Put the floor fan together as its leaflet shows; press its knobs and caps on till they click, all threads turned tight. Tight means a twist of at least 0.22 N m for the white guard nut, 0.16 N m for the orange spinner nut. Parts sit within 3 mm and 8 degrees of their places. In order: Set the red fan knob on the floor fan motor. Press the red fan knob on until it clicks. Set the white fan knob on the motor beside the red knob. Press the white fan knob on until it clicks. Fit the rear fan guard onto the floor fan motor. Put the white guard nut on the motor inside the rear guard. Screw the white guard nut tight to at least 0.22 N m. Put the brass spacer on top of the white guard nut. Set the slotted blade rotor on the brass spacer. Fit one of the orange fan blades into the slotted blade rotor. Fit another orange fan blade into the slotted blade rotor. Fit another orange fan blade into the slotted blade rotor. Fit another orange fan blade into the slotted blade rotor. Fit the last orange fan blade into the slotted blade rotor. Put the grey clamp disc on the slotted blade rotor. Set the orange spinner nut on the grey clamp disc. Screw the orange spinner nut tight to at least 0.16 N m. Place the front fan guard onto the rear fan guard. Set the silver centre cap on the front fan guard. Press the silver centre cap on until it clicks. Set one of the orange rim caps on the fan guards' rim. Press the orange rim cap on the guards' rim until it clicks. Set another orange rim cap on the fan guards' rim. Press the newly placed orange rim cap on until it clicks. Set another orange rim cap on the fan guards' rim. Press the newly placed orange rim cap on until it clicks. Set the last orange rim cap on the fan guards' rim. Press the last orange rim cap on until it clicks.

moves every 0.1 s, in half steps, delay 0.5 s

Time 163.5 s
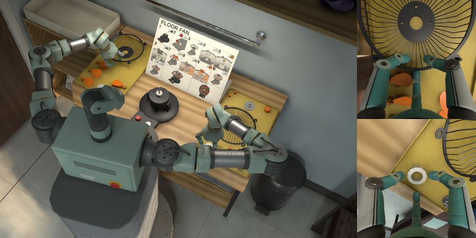C556 R556833437500600500596500471059t500463647i532519647m468519646e599760383 L437836562517593531598482499034t500525647i522488647m478488647e374770497

L497496498t500495500i494503500m505503500
Lt500495500i494503500m506503500
Lt500494499i494503499m506503499
Lt500494499i494503499m506503499
Lt500495500i494503499m502501499
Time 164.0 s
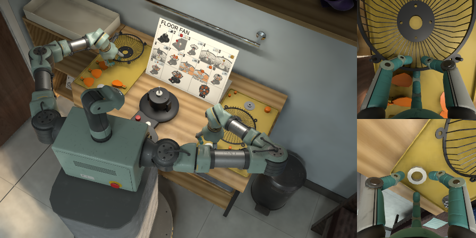C556 R556833437500600500596500471059t500463647i532519647m468519646e599760383 L437836562517593532598483498021t500519647i516491647m484491647e374770497

Lt500495500i495503500m501501499
Lt500495500
Lt500494499
Lt500488494i486508490m516510491
L498496499t500478485i473516476m529517478
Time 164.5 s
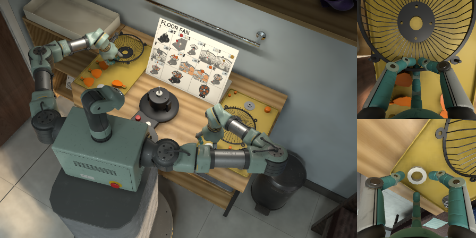C556 R556833437500600500596500471059t500463647i532519647m468519646e599760383 L437836562517593532598483498006t500512647i508495647m490494648e374770497

L500482497505500496500t500471477i465521463m536522465
L500466497510498493500t500476482i471518472m531518473
L498456496515498489500t500480487i475515478m527515479
L496454492515498489500
L493452465512500494500
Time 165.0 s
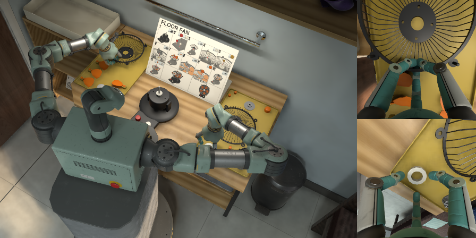C556 R556833437500600500596500471059t500463647i532519647m468519646e599760383 L437836562517593532598483498000t500507647i504497647m491495647e374770497

L491448431505502496500t500477484i472517474m530517475
L489444393t500475481i469518469m532518470
L486440369501504498500t500472479i466520465m535520467
L496438356500504500500
L510434354500506500500t500473479i467520465
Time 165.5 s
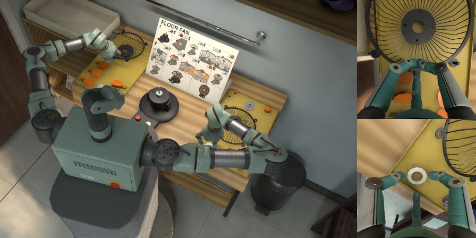C556 R556833437500600500596500471059t500463647i532519647m468519646e599760383 L437829562522589539597477497000t500507646i504497646m492496646e369768495

L540432363
L566430375500504500500
L586430385500504500500
L596430389500506500500
L596432389
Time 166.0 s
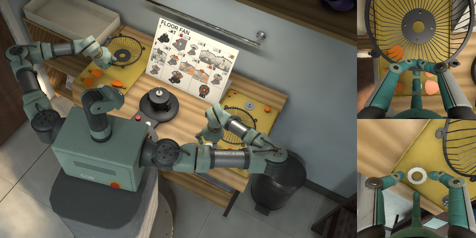C556 R556833437500600500596500471059t500463647i532519647m468519646e599760383 L435817537523588541597477495000t500506646i503497646m492496646e356762490

L596432389498504499500
L597434387498504499500
L598440389500506500500
L601458385
L598478389500504500500t500474480
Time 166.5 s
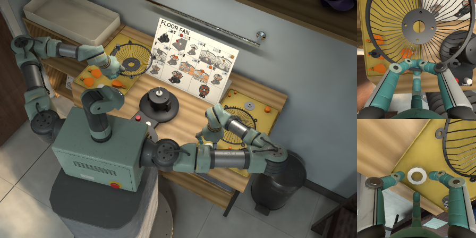C556 R556833437500600500596500471059t500463647i532519647m468519646e599760383 L451802511525588540597477491000t500506645i503497646m491498646e364752493

L578498406
L555506434498504499500
L530510462
L515506479
L505502489501500498500
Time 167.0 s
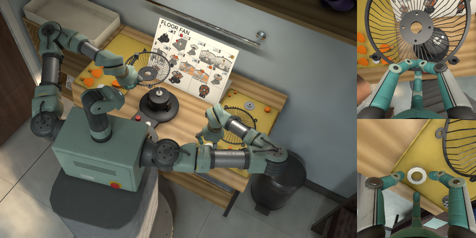C556 R556833437500600500596500471059t500463647i532519647m468519646e599760383 L473790486525589539597477488000t500506645i503497646m490499646e394738498

hold
hold
hold
hold
hold
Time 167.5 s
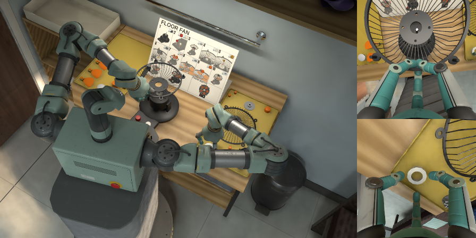C556 R556833437500600500596500471059t500463647i532519647m468519646e599760383 L484792475526589538596477487000t500506645i503497646m490499646e414736497

hold
hold
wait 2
L502518497508496503500
L506538495514492505500
L507556493
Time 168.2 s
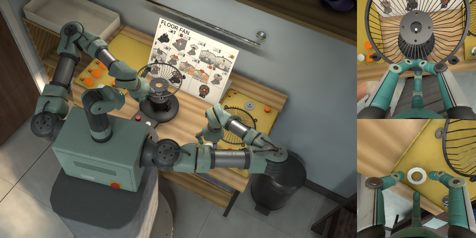C556 R556833437500600500596500471059t500463647i532519647m468519646e599760383 L484792474526589538596477487000t500506645i503497646m490499646e415735497

L505556496
L500550497
L496540499
L497526498
L497516498
L500506497
hold
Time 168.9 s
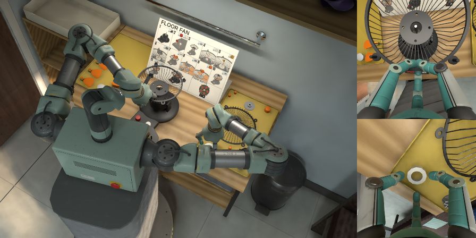C556 R557833437500600500596500471059t500463647i532519647m468519646e599760383 L486800474522587544597480489000t500506645i503497646m490499646e423738496

hold
hold
hold
hold
hold
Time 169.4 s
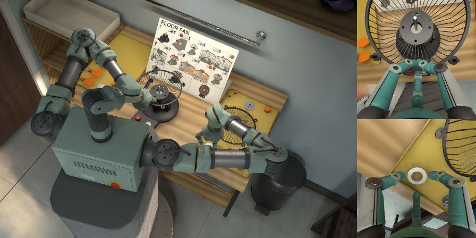C556 R556833437500600500596500471059t500463647i532519647m468519646e599760383 L485807474523587544597480489000t500506645i503497646m490499646e424742497

L497498498
L498500499
L498504499
L498508499
L497512498502498501500
L497514498
L497514498
L498514499
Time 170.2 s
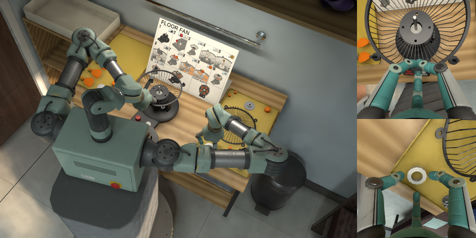C556 R556833437500600500596500471059t500463647i532519647m468519646e599760383 L485807474523587544597480489000t500506645i503497646m490499646e424742497

L498512499
L498508499500498500500
L497502500500500500500i468521466
L494500501500504500500t500479486i473518474m532513475
Lt500482488i476516478m528511479
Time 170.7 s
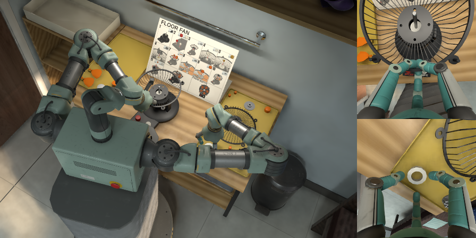C556 R556833437500600500596500471059t500463647i532519647m468519646e599760383 L486810474522587544598481490000t500505645i502496645m490500646e425744497

L497498498500500500500
Li476517479m529511479
hold
L498498499
hold
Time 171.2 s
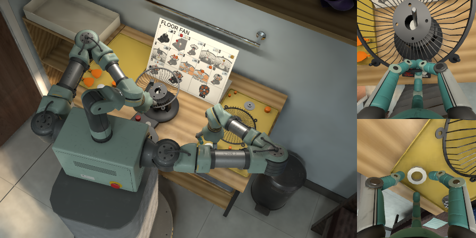C556 R556833437500600500596500471059t500463647i532519647m468519646e599760383 L485812474522587544598481490000t500505645i502496645m490500646e426745497

hold
hold
hold
hold
L497498500
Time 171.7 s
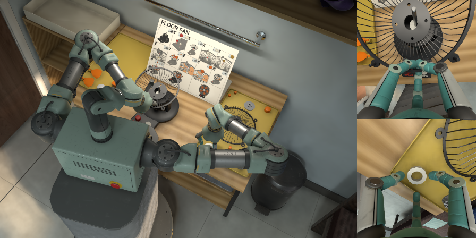C556 R556833437500600500596500471059t500463647i532519647m468519646e599760383 L485812474522587544598481490000t500505645i502496646m490500646e426745497

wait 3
L498478499
L500462497
L500462497
L498478496
Li476516478
hold
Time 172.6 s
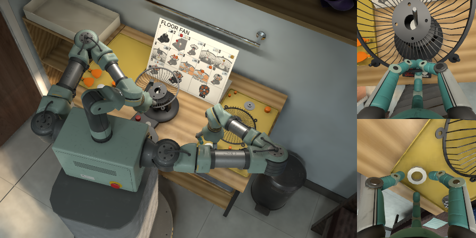C556 R556833437500600500596500471059t500463647i532519647m468519646e599760383 L485812474522587544598481489000t500505645i502496646m490500646e425745497

hold
L498498499501500498500
hold
L497498498
hold
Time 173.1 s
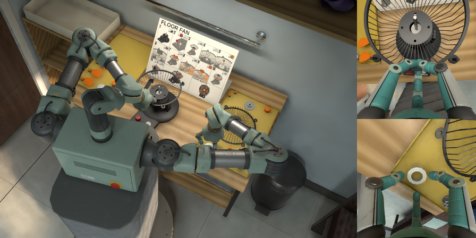C556 R556833437500600500596500471059t500463647i532519647m468519646e599760383 L485807474522587544598481490000t500506645i503496646m490500646e425742497

hold
hold
L498498499500504500500
L498498499502506501500
L497502498
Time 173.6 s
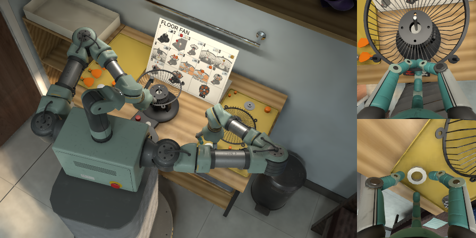C556 R556833437500600500596500471059t500463647i532519647m468519646e599760383 L486807474522587544598481490000t500506645i503496646m490500646e425742497

L497506498
L497510498500502500500
L498512499
L498514499
L498514499
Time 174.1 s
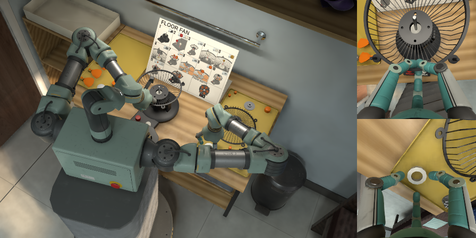C556 R556833437500600500596500471059t500463647i532519647m468519646e599760383 L486807474522587544597481488000t500506645i503496646m490500646e424742497

L500510497501498498500
L500506497500496500500t500478485i473518474m532513475
L497502498500500500500t500476483i470519470m535514471
L494500501500504500500t500474480i468521466m537516467
L494498501501504498500
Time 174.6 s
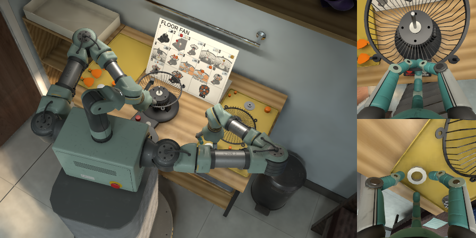C556 R556833437500600500596500471059t500463647i532519647m468519646e599760383 L485810474523587543597482486000t500506645i503496646m490500646e424743497

L497496500501500498500
hold
hold
L502498497500496500500
L504498495500494500500
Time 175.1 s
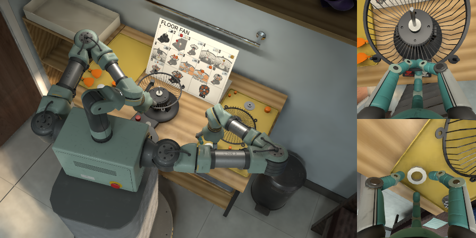C556 R556833437500600500596500471059t500463647i532519647m468519646e599760383 L485812474522587543597482487000t500506645i502496646m490500646e425745497

hold
hold
L493498502501504498500
L489498505501510498500
L489498505501510498500
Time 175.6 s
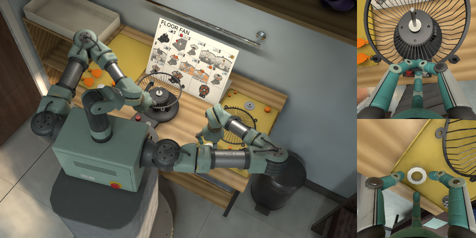C556 R556833437500600500596500471059t500463647i532519647m468519646e599760383 L485812474522587543597482487000t500505645i502496646m490500646e425745497

hold
L498498499500498500500
L502498497500494500500
hold
hold
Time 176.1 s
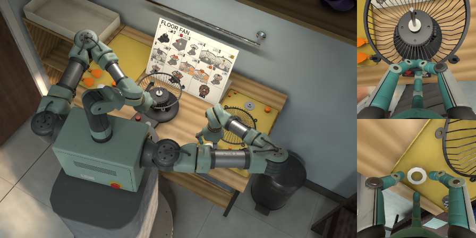C556 R556833437500600500596500471059t500463647i532519647m468519646e599760383 L485812474522587543597482487000t500505645i502496646m490500646e425745497

hold
R498512499 Lm536516468
R501528498 L498498499t500484488i478515478m527511479
R501536498 Lt500502497i499503494m507500494
R501532498 Lt500516502i516493501m492491501
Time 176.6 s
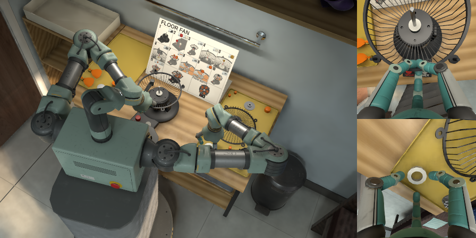C556 R556833437500600500596500471059t500463647i532519647m468519646e599760383 L485812474522587543597482487000t500505645i502496646m490500646e424745498

R498522499 Lt500516502i517492502m489490501
R498512499 L497490498t500514503m489489502
L497460498m494493501e495484496
Rt500505500i497498500m503498500 L493422502499502502500t500504500i505497500
Ri496497500m504498500 L481400523496512509500t500505500i506496500m497497500
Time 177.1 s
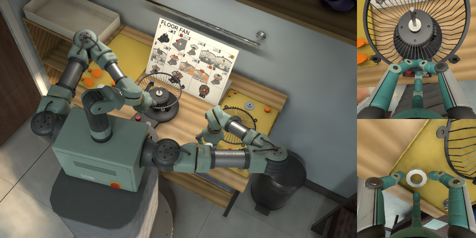C556 R557837437500600500596500471059t500463647i532519647m468519646e599761384 L485812474523587543597481487000t500507644i503497645m489500645e425745497

R497498498500502500500t500505500m504498500 L461404551490524520500i505497500
Rt500505500i496497500m504498500 L435436586480540530500
R496498499500502500500t500505500i496498500m504498500 L416470609473554537500
Rt500505500i496498500m504498500 L408510623467562538500
Rt500501500i498499500m499500500 L410538620466568537500
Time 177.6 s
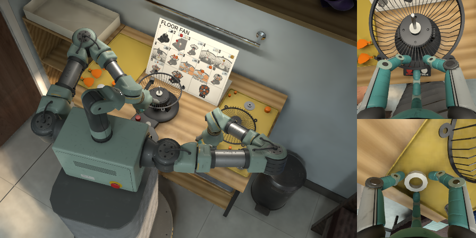C556 R557840437500600500596500471057t500464647i532519646m468519646e599761384 L485807474523587543597482486032t500524647i520489646m479488646e424742497

Rt500505498i493495498m507495498 L417568610464570533500
R498494499500498500500t500511496i486491495m514491495 L423586602462570529500
R489468509500488500500t500515494i481488492m519488492e499482519 L428600599458570524500e491532506
R474436526500472500500 L429604597457570518500e519560514
R451412551500446500500i483490493 L432602594458568514500
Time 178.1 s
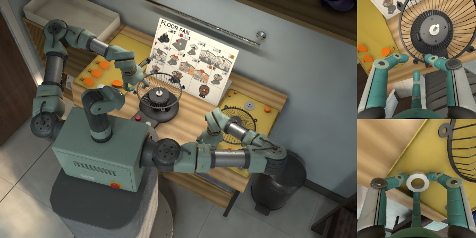C556 R557840437500600500595500470047t500471647i529517647m473516647e599761384 L472795492513596524591498459041t500528647i524486646m476486646e397735498

R432406569500422500500i483491493 L435600586457564511500
R416406585500406500500 L445584572464554506500
R413406590500400500500 L458568554470542503500
R411406589500400500500e447414634 L476540530483526500500
R411404589500400500500
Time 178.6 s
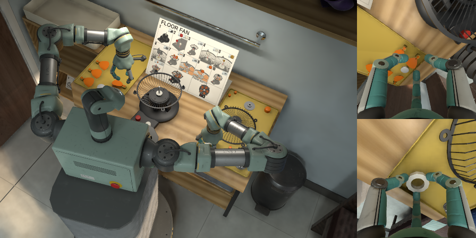C556 R555836439500600500597500476043t500473646i527515646m473515646e599759386 L455813514496599491559495419041t500528647i525486646m476486646e390742499

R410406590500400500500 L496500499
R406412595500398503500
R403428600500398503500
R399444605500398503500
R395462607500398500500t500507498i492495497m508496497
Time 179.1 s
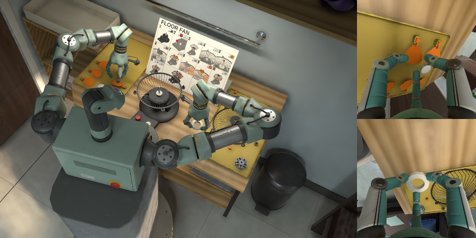C556 R539816456500600500591500542043t500473646i527515646m473515646e592744413 L443832529483593468527473407041t500528647i525486646m476486646e403756502

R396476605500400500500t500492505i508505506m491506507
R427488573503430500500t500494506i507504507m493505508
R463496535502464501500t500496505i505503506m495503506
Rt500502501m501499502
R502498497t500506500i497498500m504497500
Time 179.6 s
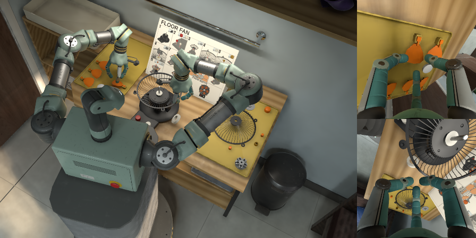C556 R518799478500600499536501593011t500485641i512507640m489506640e574728437 L443832529483593468525473407041t500528647i525486646m476486646e403756502

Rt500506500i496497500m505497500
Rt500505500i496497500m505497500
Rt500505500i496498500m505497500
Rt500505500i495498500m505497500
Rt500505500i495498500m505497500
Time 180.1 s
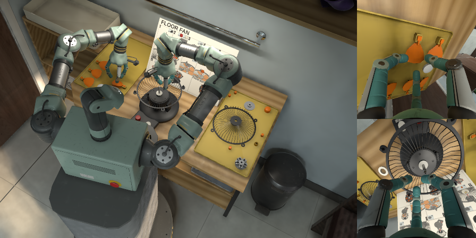C556 R504796492500600499490501599021t500482647i517510647m485509647e560725451 L443832529483593468525473407041t500528647i525486646m476486646e403756502

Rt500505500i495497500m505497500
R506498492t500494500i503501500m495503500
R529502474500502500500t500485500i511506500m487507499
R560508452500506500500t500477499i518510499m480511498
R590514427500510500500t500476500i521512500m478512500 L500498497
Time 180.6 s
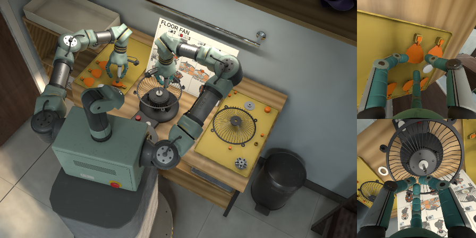C556 R504796492500600499490501600006t500490647i511507647m491505647e560725451 L443832529483593468525473407041t500528647i525486646m476486646e403756502

R608520413500512500500
R612530411500512500500t500492500m491505500
R603548416500512500500
R581582433501512498500
R562612449500512497500
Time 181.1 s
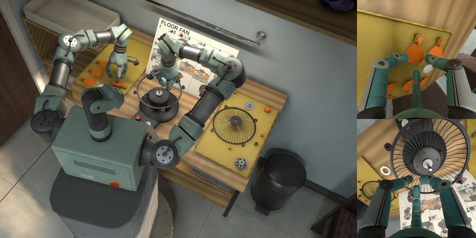C556 R508797489500600499491501600024t500479647i517510647m483510647e564726447 L443832529483593468525473407041t500528647i525486646m476486646e403756502

R545630461498512499500
R538626468498510499500
R529600474500508500500 L497498498
R520570480501506498500
R509540487
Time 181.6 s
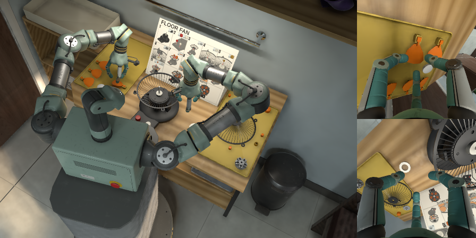C556 R531806471499600500500500600058t500463647i532519647m468518647e584733426 L443832529483593468525473407041t500528647i525486646m476486646e403756502

R503522492
hold
R500500500
hold
hold
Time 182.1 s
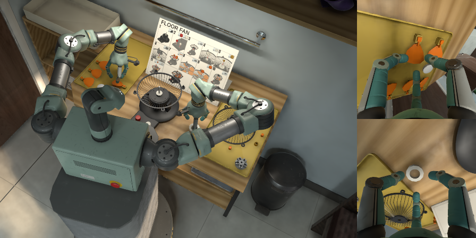C556 R540831465500600500508500600059t500463647i532519647m467518647e590748421 L443832529483593468525473407041t500528647i525486646m476486646e403756502

hold
hold
hold
L498498496
hold
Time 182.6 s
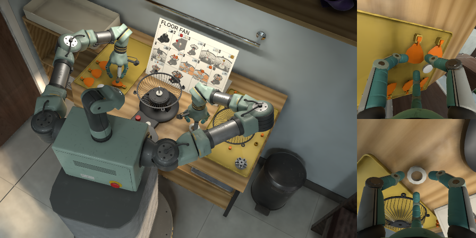C556 R541834464500600500508500600059t500463647i532519647m467518647e591750421 L443832529483593468525473407041t500528647i525486646m476486646e403756502

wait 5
R497514498
R497528498
R497538498
R497532498
R497522498
R497512498
R498504499
Rt500505500i496498500m504498500
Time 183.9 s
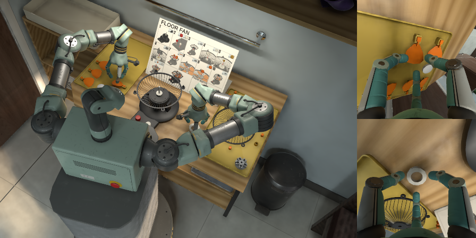C556 R541836464500600500508500600059t500463647i532519647m467518647e590751422 L443832529483593468525473407041t500528647i525486646m476486646e403756502

R498498499500502500500t500506500i496497500
Rt500506500i495498500m504498500
Rt500506500i495497500m504498500
R498498499500502500500t500506500i495498500m504498500
Rt500503500i495497500m504498500
